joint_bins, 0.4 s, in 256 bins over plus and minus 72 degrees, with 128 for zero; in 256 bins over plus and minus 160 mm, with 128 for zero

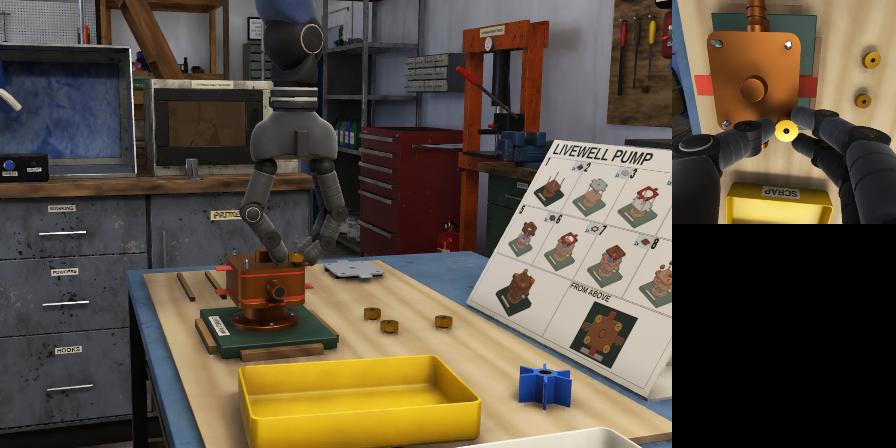R joints 128 17 -126 126 -52 16 -154, 580 -21 136, 0 0 -100, 98 -22 0, 16, tips 0 -20 177, 15 16 178, -15 19 178. Torso joints 656. Base. Camera 152 -927 331, 47 87 -16, 88 -47 1

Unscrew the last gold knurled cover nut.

125 130 133 128 122 127 201 45 128 124 128 128 134 128 128 130 128 128 128 128 128
